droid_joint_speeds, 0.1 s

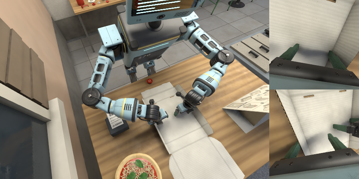R joints 104 40 -84 99 89 -72 57, 518 -124 63, 1 34 -94, 0 94 34, 91. L joints 107 19 -94 88 79 -82 70, 517 59 15, 1 0 -100, 0 100 0, 100. Torso joints 385. Base. Camera 690 -329 835, -49 16 -86, 37 93 -4

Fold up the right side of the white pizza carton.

[0.01, -0.20, 0.00, -0.05, -0.07, -0.02, 0.16, 0.18, 0.00, 0.01, 0.00, 0.00, 0.00, 0.00, 0.00, 0.09, 0.000, 0.000, 0.000, 0.00]
